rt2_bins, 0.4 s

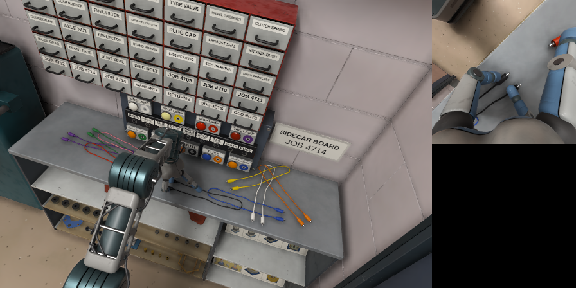R 704 33 728, 0 0 -100, 99 10 0, 24, tips 0 -21 158, 124 0 138, 0 21 157, -124 0 138. Base. Camera 87 -231 1644, 70 12 -70, 31 -94 14

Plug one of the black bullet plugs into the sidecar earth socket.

0 128 128 125 128 128 128 216 128 128 128 128 128 128 128 128 128 128 128 128 128 128 128
